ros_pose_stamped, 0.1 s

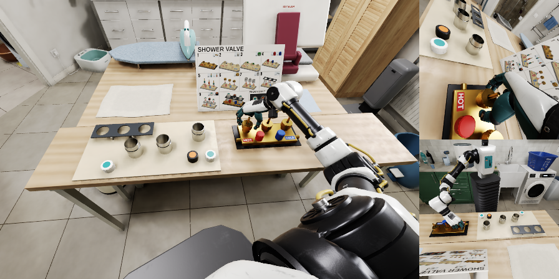R 471 -462 64, -1 0 -100, 84 55 -1, 52, tips 15 13 124, 24 80 125, 6 80 125, -10 40 66, -21 39 60. Base. Camera 80 -44 630, 54 -32 -78, -48 -88 2
pose: {position: {x: 0.4708, y: -0.4620, z: 0.0645}, orientation: {x: -0.476, y: -0.879, z: 0.003, w: 0.002}}
gripper: {position: 0.0524}
thumb: {thumb_x: 0.0148, thumb_y: 0.0130, thumb_z: 0.1241}
index: {index_x: 0.0238, index_y: 0.0804, index_z: 0.1254}
middle: {middle_x: 0.0063, middle_y: 0.0804, middle_z: 0.1254}
ring: {ring_x: -0.0097, ring_y: 0.0405, ring_z: 0.0663}
little: {little_x: -0.0211, little_y: 0.0388, little_z: 0.0598}
base: {forward: 0.0000, left: 0.0000, turn_left: 0.000}

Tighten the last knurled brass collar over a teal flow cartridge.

pose: {position: {x: 0.4722, y: -0.4623, z: 0.0646}, orientation: {x: -0.275, y: -0.962, z: 0.003, w: -0.003}}
gripper: {position: 0.0426}
thumb: {thumb_x: 0.0148, thumb_y: 0.0180, thumb_z: 0.1241}
index: {index_x: 0.0238, index_y: 0.0754, index_z: 0.1254}
middle: {middle_x: 0.0063, middle_y: 0.0754, middle_z: 0.1254}
little: {little_x: -0.0209, little_y: 0.0388, little_z: 0.0598}
base: {forward: -0.0001, left: 0.0000, turn_left: 0.000}
